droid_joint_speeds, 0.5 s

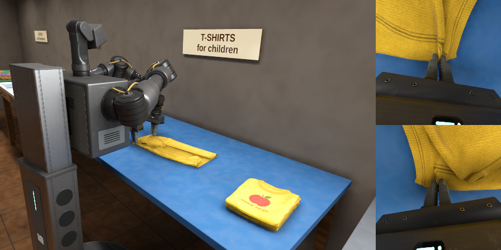R joints 107 -20 -114 98 -61 5 27, 404 99 17, 13 1 -99, 1 -100 0, 6. L joints 105 5 -126 81 -59 26 -13, 554 102 17, -12 0 -99, -1 100 0, 6. Torso joints 639. Base. Camera -512 -923 544, 77 56 -30, 60 -80 5

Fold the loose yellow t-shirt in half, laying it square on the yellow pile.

[0.00, 0.00, 0.00, -0.01, 0.00, 0.00, 0.00, 0.94, 0.00, 0.00, 0.00, -0.01, 0.00, 0.02, -0.01, 1.00, 0.000, 0.000, 0.000, 0.000]
